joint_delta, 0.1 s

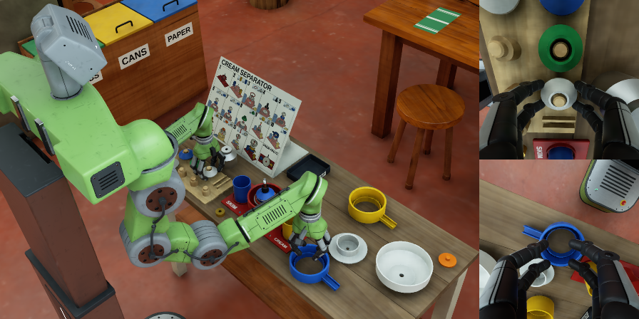R joints 18 -18 59 66 51 -136 -79, 453 -316 861, 0 0 -100, -39 92 0, 30, tips 19 -23 146, 18 23 147, -18 23 147, -18 -23 146. L joints 5 2 34 58 142 114 -43, 518 234 764, 0 0 -100, 100 0 0, 45, tips 18 30 146, 18 -30 146, -18 -30 147, -18 29 146. Torso joints 734. Base. Camera -311 -1011 2174, 45 58 -68, 74 -66 -7

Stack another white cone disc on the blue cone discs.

R500500500500500500500499i500500500m500499499r500500500 L500500500500500500500484t500489497i500517495m500517495r500483495 B500500500
